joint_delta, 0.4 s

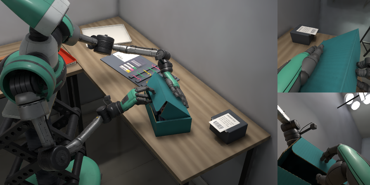R joints 25 29 -63 109 -91 -53 109, 506 13 131, 94 23 -25, 24 5 97, 37, tips 15 23 124, 24 74 126, 7 77 125, -10 39 64, -22 39 57. L joints 58 29 -45 74 89 -65 7, 574 46 84, -40 -53 -75, -85 51 9, 30, tips 55 -104 74, 27 -144 96, 4 -154 102, -18 -145 97, -40 -123 85. Torso joints 223. Base. Camera 476 -1253 1120, -1 80 -61, 100 2 0

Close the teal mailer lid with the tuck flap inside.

R468507538573699543325507t500495500i500502500m500500500r500501502l500500502 L481513495536470536490497t501500500i499502502m501503504r500500500l500500500 B500500500
